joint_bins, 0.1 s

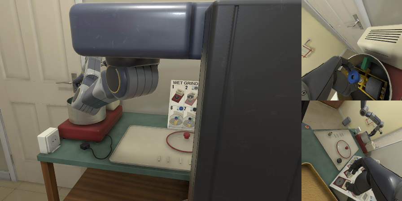R joints 41 88 -86 41 126 -86 -111, 619 -276 241, 30 9 -95, -23 97 2, 30, tips 15 24 124, 24 69 125, 6 69 125, -10 40 66, -22 39 60. L joints 48 67 -34 50 9 -82 41, 579 604 218, -1 -1 -100, -43 -90 1, 33, tips 14 -22 124, 25 -69 125, 7 -70 125, -10 -43 56, -22 -42 51. Torso joints 644. Base. Camera -367 92 542, 93 15 -32, 16 -99 1

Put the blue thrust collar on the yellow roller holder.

128 128 128 128 128 128 128 80 128 128 128 128 128 128 128 128 128 128 128 128 128 128 128 128 128 128 128 128 128 128 47 127 134 132 128 125 130 128 125 130 128 128 128 128 128 128 128 128 128 128
